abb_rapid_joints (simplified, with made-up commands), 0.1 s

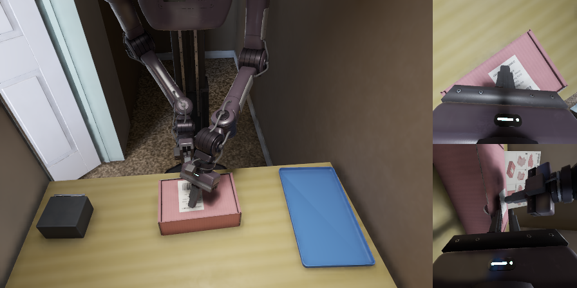R joints -21 -7 -30 68 30 28 -87, 409 -29 102, 98 3 -21, 21 1 98, 14. L joints 9 0 -30 72 -13 -50 5, 510 -24 94, 37 -30 -88, -62 -78 0, 0. Torso joints 937. Base. Camera 1013 -13 824, -72 9 -69, 11 99 1
T_ROB_R: MoveAbsJ [-21.3,-6.9,-29.9,68.5,30.4,28.0,-87.1], v10, fine, tool0;
T_ROB_R: g_MoveTo 14.0;
T_ROB_L: MoveAbsJ [8.7,0.5,-29.8,72.2,-13.3,-50.2,4.7], v10, fine, tool0;
T_ROB_L: g_MoveTo 0.0;
Set_torso [937.0];
Set_base [0.0,0.0,0.0];

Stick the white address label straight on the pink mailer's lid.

T_ROB_R: MoveAbsJ [-26.6,-3.2,-30.4,74.2,30.7,28.2,-86.1], v300, fine, tool0;
T_ROB_L: MoveAbsJ [9.0,0.4,-29.8,71.0,-13.3,-49.8,4.6], v60, fine, tool0;
Set_base [0.1,0.0,0.0];
